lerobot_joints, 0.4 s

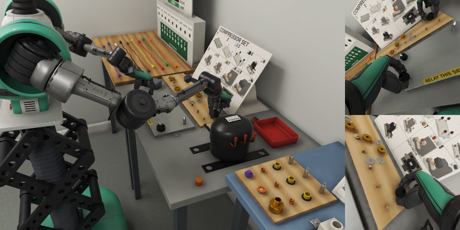R joints 59 19 -52 58 56 -53 -10, 655 -96 827, 0 0 -100, 82 57 0, 34, tips 15 22 125, 24 71 126, 7 71 125, -10 40 66, -21 39 59. L joints 43 43 -66 128 15 -94 78, 408 97 860, 0 1 -100, -99 -16 0, 25, tips 15 -27 124, 24 -66 126, 6 -67 125, -10 -43 56, -22 -42 51. Torso joints 277. Base. Camera 127 -993 1485, 30 78 -55, 93 -36 -1
{"right_j1.pos": 59.0, "right_j2.pos": 19.5, "right_j3.pos": -52.0, "right_j4.pos": 57.7, "right_j5.pos": 55.7, "right_j6.pos": -53.0, "right_j7.pos": -10.4, "right_grip.pos": 35, "right_thumb_x.pos": 14.8, "right_thumb_y.pos": 22.4, "right_thumb_z.pos": 124.5, "right_index_x.pos": 24.0, "right_index_y.pos": 70.5, "right_index_z.pos": 125.6, "right_middle_x.pos": 6.6, "right_middle_y.pos": 71.3, "right_middle_z.pos": 125.0, "right_ring_x.pos": -9.8, "right_ring_y.pos": 40.2, "right_ring_z.pos": 65.8, "right_little_x.pos": -21.5, "right_little_y.pos": 39.1, "right_little_z.pos": 59.2, "left_j1.pos": 42.5, "left_j2.pos": 42.7, "left_j3.pos": -65.6, "left_j4.pos": 127.7, "left_j5.pos": 15.2, "left_j6.pos": -93.8, "left_j7.pos": 78.1, "left_grip.pos": 26, "left_thumb_x.pos": 15.5, "left_thumb_y.pos": -26.6, "left_thumb_z.pos": 124.0, "left_index_x.pos": 24.3, "left_index_y.pos": -65.7, "left_index_z.pos": 125.7, "left_middle_x.pos": 6.0, "left_middle_y.pos": -67.2, "left_middle_z.pos": 125.1, "left_ring_x.pos": -10.2, "left_ring_y.pos": -43.4, "left_ring_z.pos": 55.6, "left_little_x.pos": -22.0, "left_little_y.pos": -41.8, "left_little_z.pos": 50.5, "t1.pos": 276.7, "forward.pos": 0.0, "left.pos": 0.0, "turn_left.pos": 0.0}

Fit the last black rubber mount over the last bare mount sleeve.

{"right_j1.pos": 59.1, "right_j2.pos": 19.5, "right_j3.pos": -52.0, "right_j4.pos": 57.8, "right_j5.pos": 55.6, "right_j6.pos": -52.9, "right_j7.pos": -10.3, "right_grip.pos": 14, "right_thumb_x.pos": 14.9, "right_thumb_y.pos": 23.7, "right_thumb_z.pos": 123.7, "right_index_x.pos": 24.1, "right_index_y.pos": 61.0, "right_index_z.pos": 125.7, "right_middle_x.pos": 6.6, "right_middle_y.pos": 69.9, "right_middle_z.pos": 125.3, "right_ring_x.pos": -9.8, "right_ring_y.pos": 40.2, "right_ring_z.pos": 65.8, "right_little_x.pos": -21.3, "right_little_y.pos": 39.2, "right_little_z.pos": 59.2, "left_j1.pos": 42.0, "left_j2.pos": 43.0, "left_j3.pos": -65.8, "left_j4.pos": 127.0, "left_j5.pos": 14.6, "left_j6.pos": -92.6, "left_j7.pos": 78.2, "left_grip.pos": 11, "left_thumb_x.pos": 16.9, "left_thumb_y.pos": -38.7, "left_thumb_z.pos": 121.0, "left_index_x.pos": 23.1, "left_index_y.pos": -58.4, "left_index_z.pos": 123.9, "left_middle_x.pos": 5.9, "left_middle_y.pos": -61.4, "left_middle_z.pos": 123.3, "left_ring_x.pos": -10.3, "left_ring_y.pos": -43.7, "left_ring_z.pos": 55.4, "left_little_x.pos": -21.6, "left_little_y.pos": -41.8, "left_little_z.pos": 50.5, "t1.pos": 276.7, "forward.pos": 0.1, "left.pos": 0.2, "turn_left.pos": 0.0}
